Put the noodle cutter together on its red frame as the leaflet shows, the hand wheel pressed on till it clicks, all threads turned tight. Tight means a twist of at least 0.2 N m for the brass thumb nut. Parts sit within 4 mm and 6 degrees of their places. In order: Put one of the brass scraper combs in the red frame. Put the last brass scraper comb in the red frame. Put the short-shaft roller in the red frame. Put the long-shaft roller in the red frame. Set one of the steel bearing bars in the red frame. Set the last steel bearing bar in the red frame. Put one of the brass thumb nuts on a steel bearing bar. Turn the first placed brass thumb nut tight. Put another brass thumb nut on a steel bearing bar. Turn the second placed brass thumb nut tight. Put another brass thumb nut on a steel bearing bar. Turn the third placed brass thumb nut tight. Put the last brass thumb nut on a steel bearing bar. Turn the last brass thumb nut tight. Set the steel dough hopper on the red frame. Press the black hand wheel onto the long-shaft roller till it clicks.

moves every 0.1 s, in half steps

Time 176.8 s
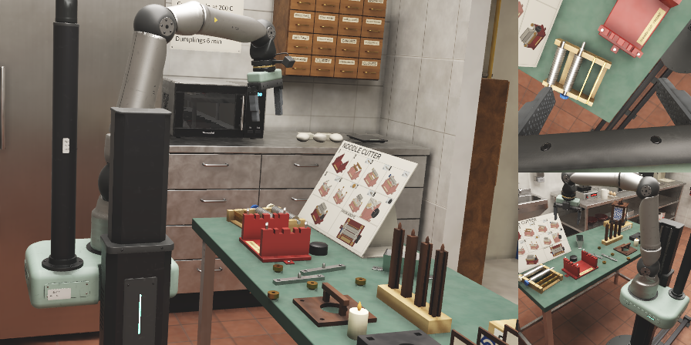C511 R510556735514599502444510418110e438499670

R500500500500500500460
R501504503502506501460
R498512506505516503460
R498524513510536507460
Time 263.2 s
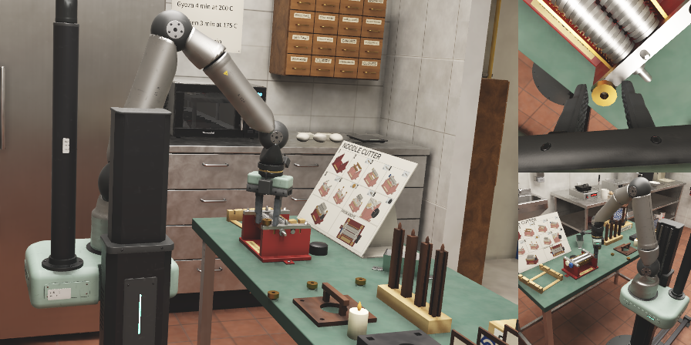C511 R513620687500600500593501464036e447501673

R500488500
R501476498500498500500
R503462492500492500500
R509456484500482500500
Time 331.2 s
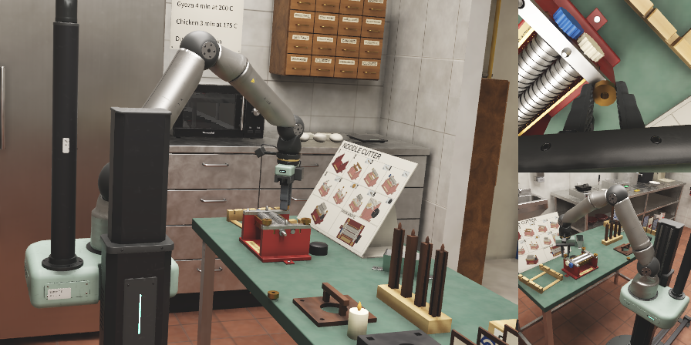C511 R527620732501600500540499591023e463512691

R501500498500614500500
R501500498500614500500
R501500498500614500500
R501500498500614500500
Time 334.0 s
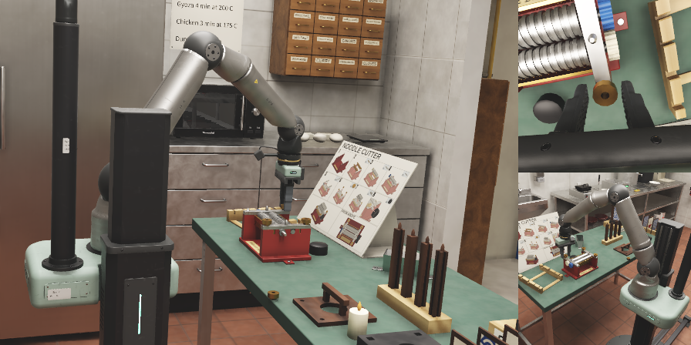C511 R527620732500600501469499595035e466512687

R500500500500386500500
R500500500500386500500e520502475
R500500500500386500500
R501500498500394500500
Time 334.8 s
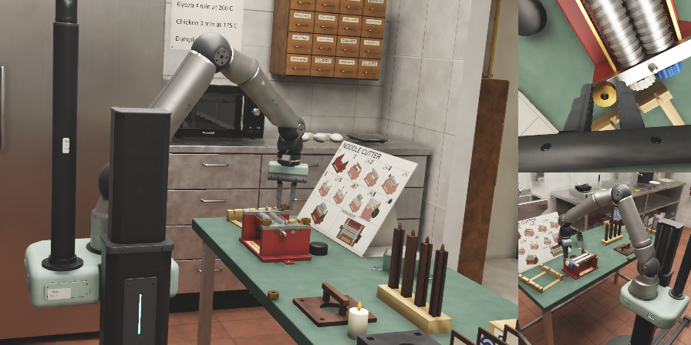C511 R527620732499600500400499508023e471512680

hold
R500500500500508500500
R500500500500544500500
R502500501500584500500
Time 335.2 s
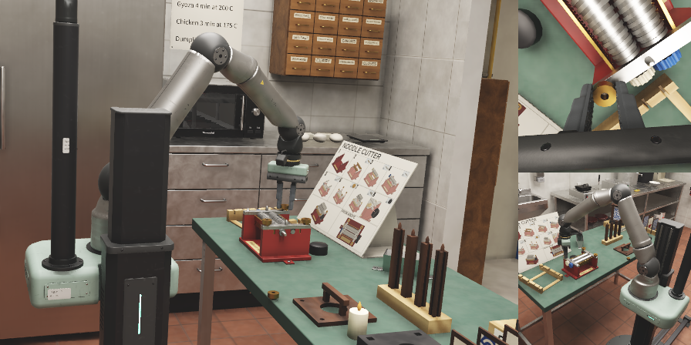C511 R527620732499600501403499523023e470512681

R502500501500602500500
R502500501500604500500e487498515
R502500501500604500500
R502500501500604500500
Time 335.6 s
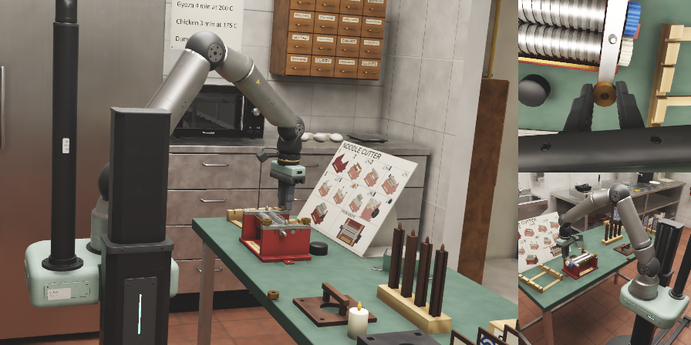C511 R527620732500600501456499590023e467512685

R503500499500606500500
R503500499500606500500
R503500499500604500500
R503500499500604500500
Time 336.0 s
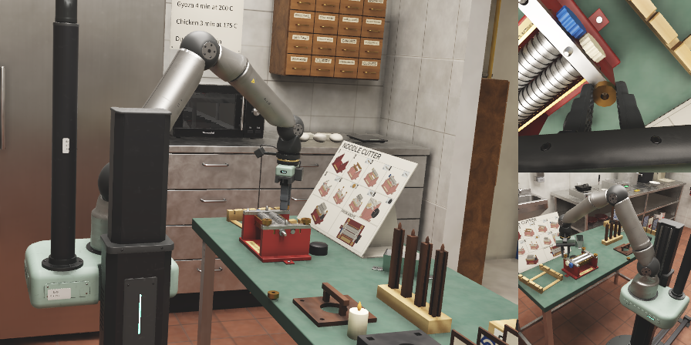C511 R527620732500600501525499597023e463512690

R503500499500604500500e490502518
R501500498500602500500
R501500498500588500500
R501500498500572500500
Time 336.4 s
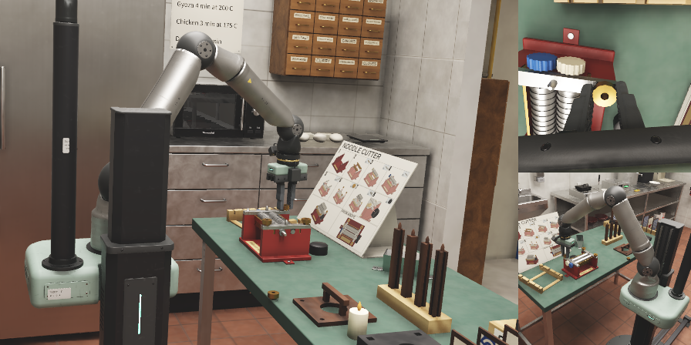C511 R527620732501600500588499548023e461512694

R501500498500564500500
R501500498500562500500
R501500498500564500500
R501500498500564500500
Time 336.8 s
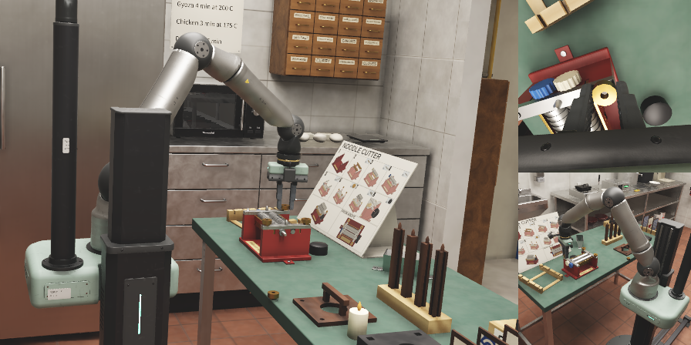C511 R527620732500600500600500503025e459513698

R500500500500564500500e495504511
R502500501500560500500
R502500501500538500500
R502500501
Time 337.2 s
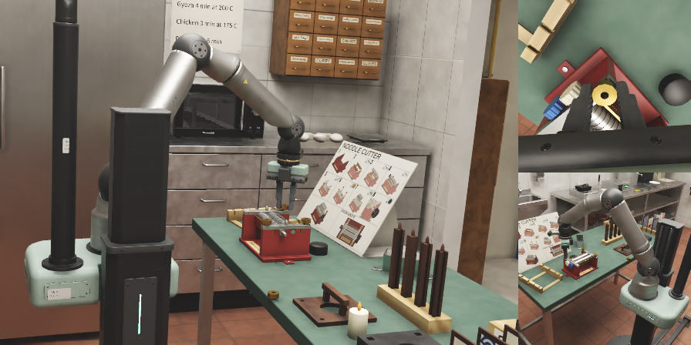C511 R527620732500600500595500469025e457513700

hold
hold
R501500498500500500511
hold
hold
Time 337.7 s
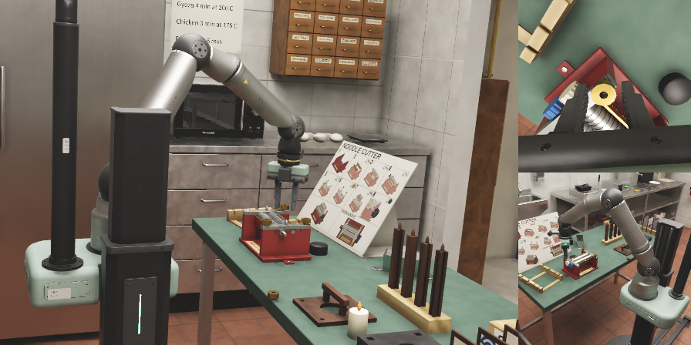C511 R527620732500600500595500469036e457513700

hold
R499494502
R499480502
R499460494500492500500
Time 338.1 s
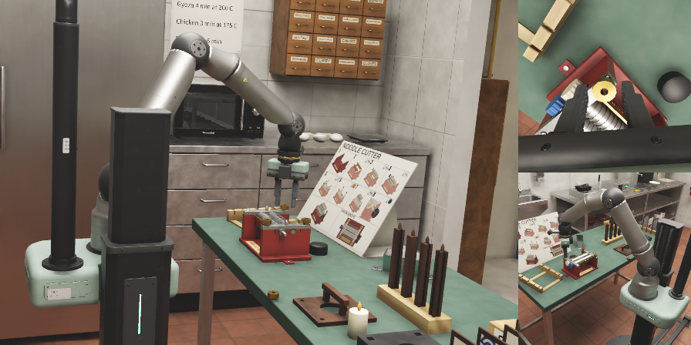C511 R527617732500600500595500470036e457513699

R498440482500480500500
R498442457500456500504
R494462428500426500500
R492486409500408500500
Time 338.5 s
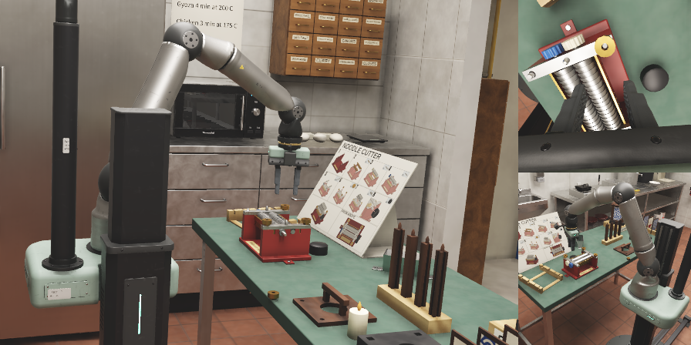C511 R526607720500600500599500512040e453507689

R491506401500400500500
R489518400499398502500
R489522400499396502500
R490522398500396500500
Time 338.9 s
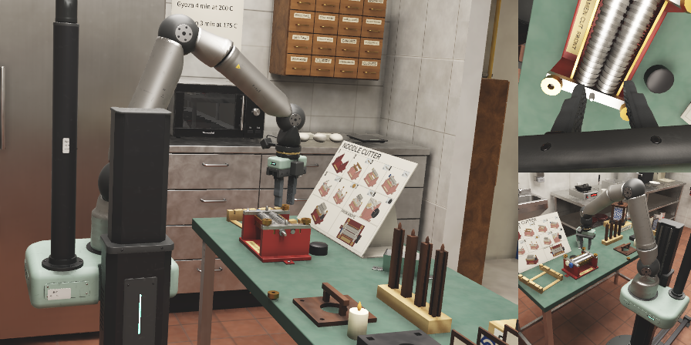C511 R524610700500600500569500573040e451503677

R492522399500398500500
R492522399500398500500
R491522401500396500500
R489522400498396499500
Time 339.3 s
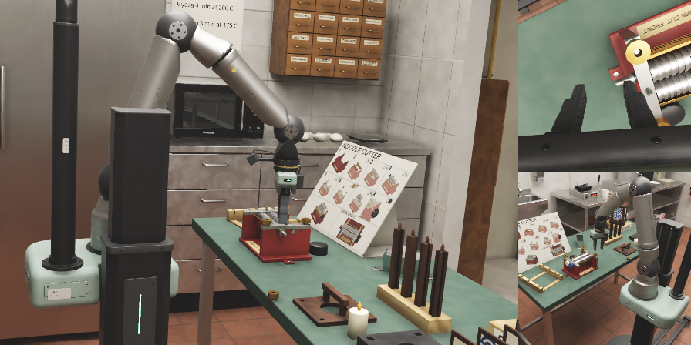C511 R522616675500600501487499599040e451501669

R490522398498398499500
R490522398499398502500e511500464
R490524398499396502500
R492524399498396499500
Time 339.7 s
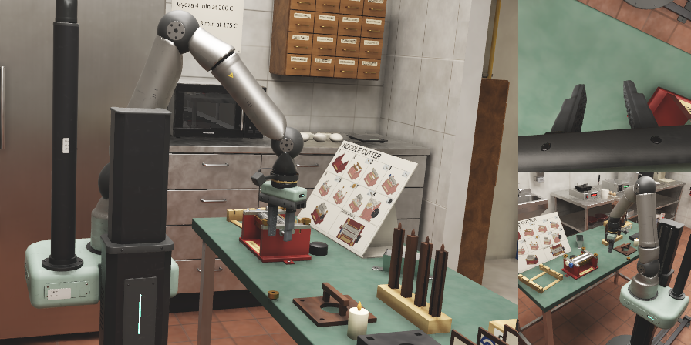C511 R520621652499600501420499560040e453501661

R491522401498396499500
R490524398500396500500
R490528398500396500500
R491532404498402499500
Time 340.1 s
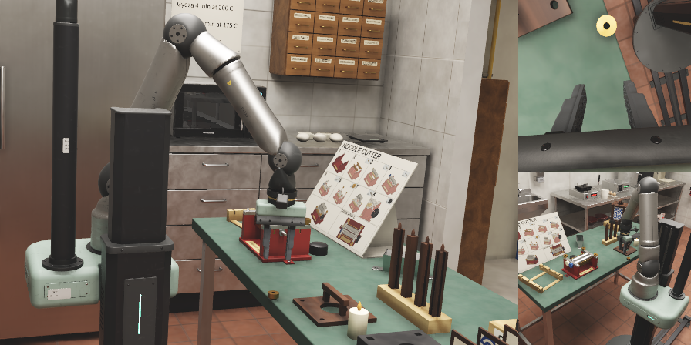C511 R517627630500600500401500486040e457503653

R491538411498408499500
R493540432500430500500
R496536463500460500500
R500524486498484499500
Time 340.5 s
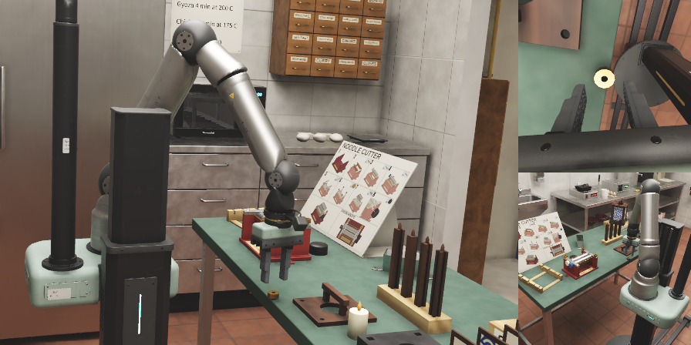C511 R516635618499600500416500445040e464507644

R501510496498496499500
hold
hold
hold
R499508502
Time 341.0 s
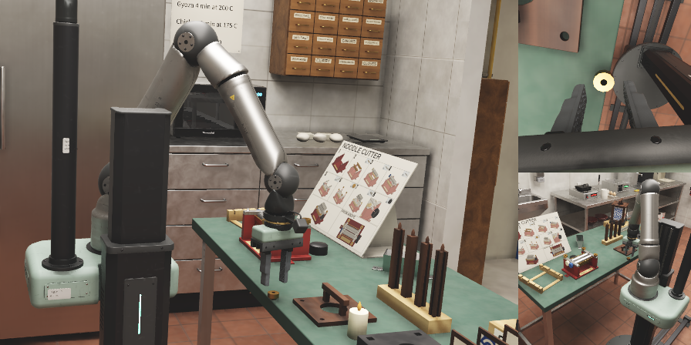C511 R516635617500600500417500445040e464507643

R499520502
R502530501
R502534501
R500528500
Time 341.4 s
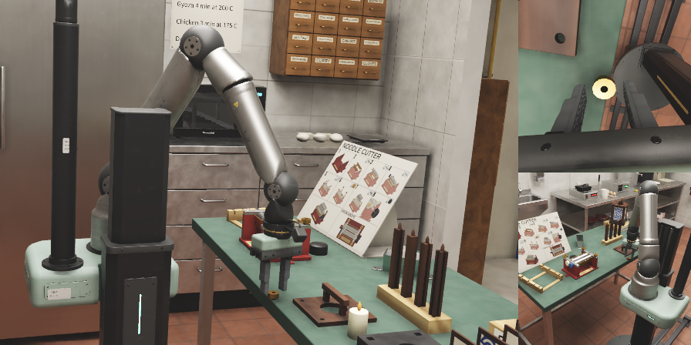C511 R516641618500600500417500445040e469509642

R500518500
R500508500501498498500
hold
R499500502500500500500
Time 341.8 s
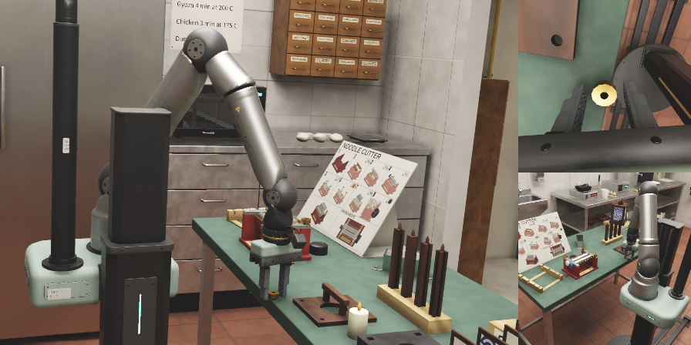C511 R516644618500600500417500444040e470510641

hold
R500500500500500500460
hold
hold
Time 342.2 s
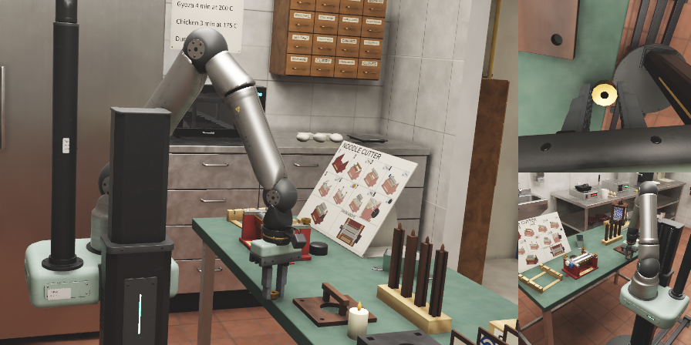C511 R516644618500600500417500444024e470510641

hold
hold
hold
R500486500
R499468502
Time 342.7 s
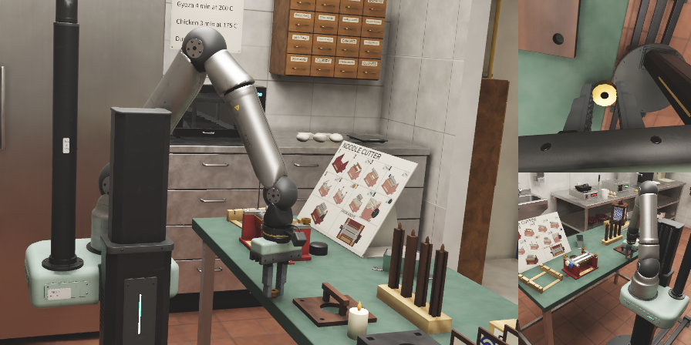C511 R516642618500600500417500444023e469510641

R498442513500494500500
R496424527500486500500
R491422552500478500500
R487434576501472503500
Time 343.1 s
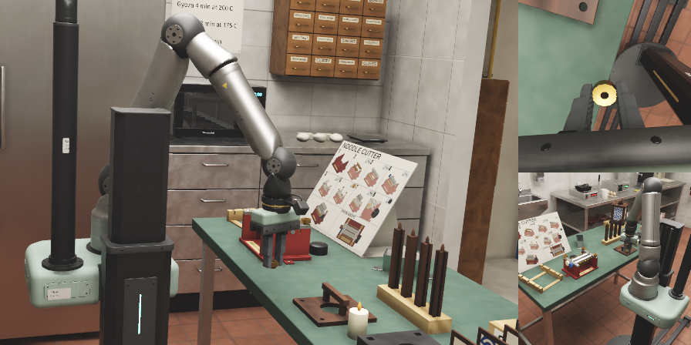C511 R515626627501600500425500434023e457503647

R485452592501468503500
R485466599500468500500
R484476601500466500500
R482478604502464501500
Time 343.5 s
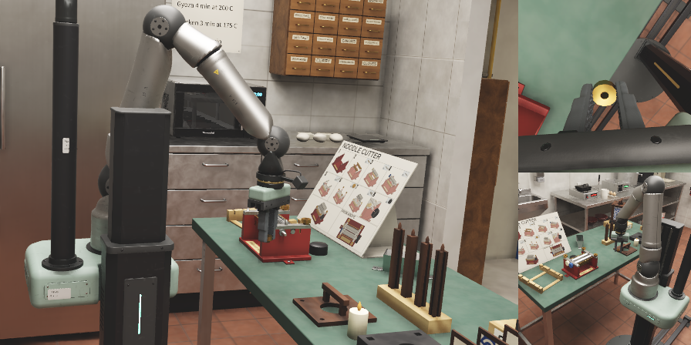C511 R511619649500600499444500417023e445499655

R482480604502464501500
R483480602502466501500
R484480603502466501500
R484480603500466500500
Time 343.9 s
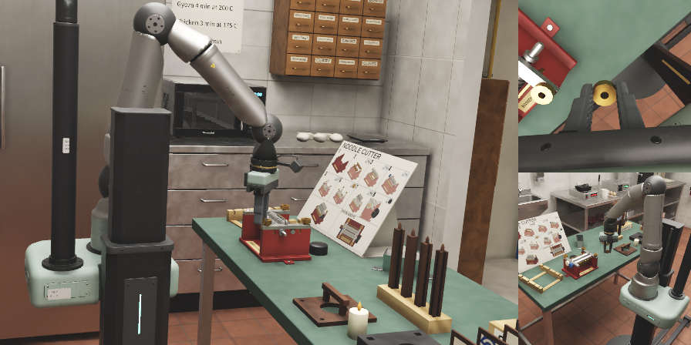C511 R507614672500600500469500405023e439498659

R483480605501466498500
R483480605503464499500
R482480604502464501500
R482482604500466500500
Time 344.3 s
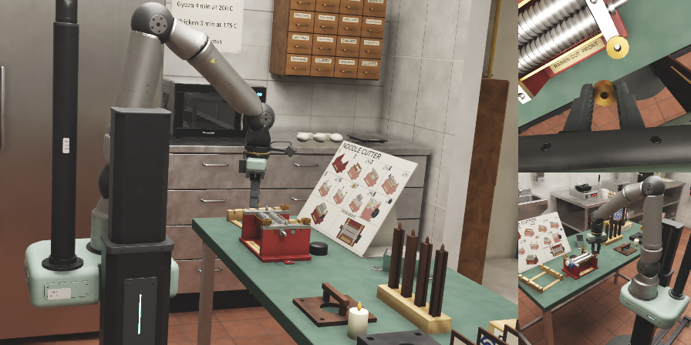C511 R503609695500600500496500400023e437498662

R484486603500466500500
R484492603502464501500e530506516
R485506596502468501500e541510518
R486520583502472501500e543512522
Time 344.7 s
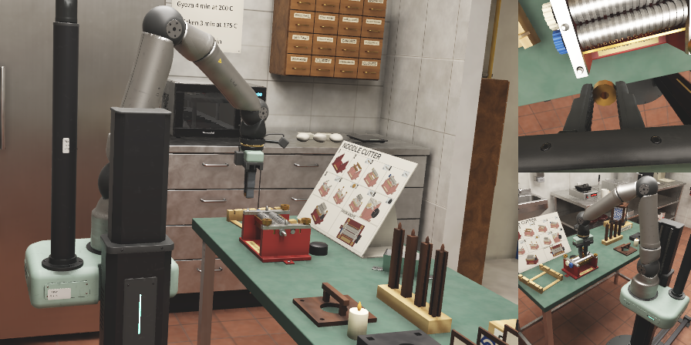C511 R500609717500600500521500402023e443499667

R490528556500482500500e537512521
R496526524501492498500
R501516506
hold
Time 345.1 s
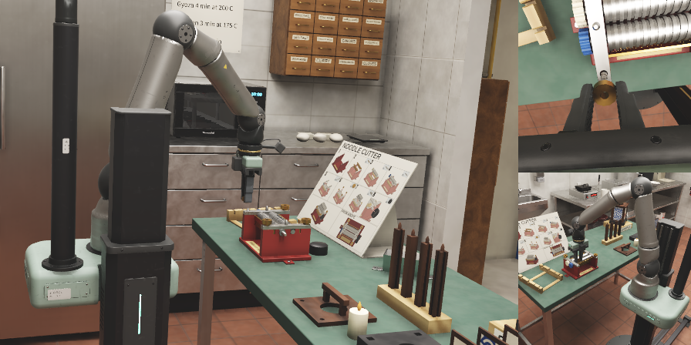C511 R499614723500600500527500404023e449501670

R500500500
hold
R500500500
R504502501
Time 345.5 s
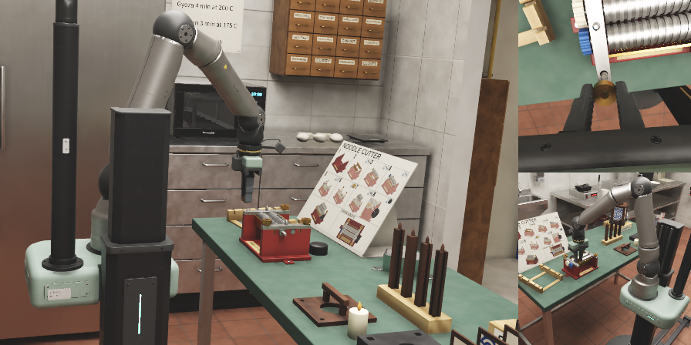C511 R499614723500600500527500404023e449501670

R506502502
R506504502
R504504501
R504504501
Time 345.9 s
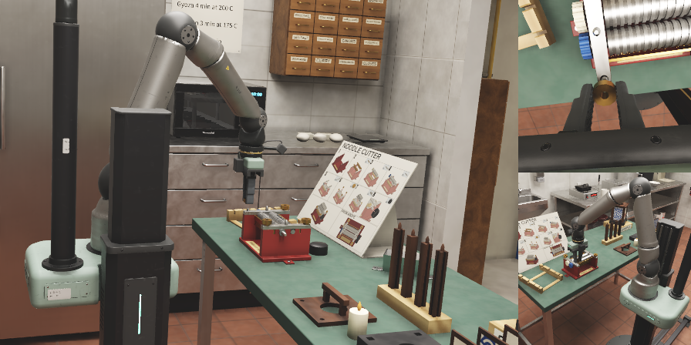C511 R500615723500600500527500404023e450501670

hold
R500506500
R500510500
R500512500
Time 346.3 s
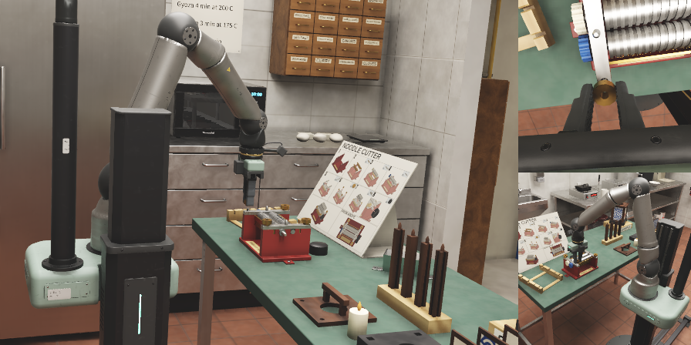C511 R500616723500600500527500404023e452502671

R500512500
R500510500
R500510500
R498510499
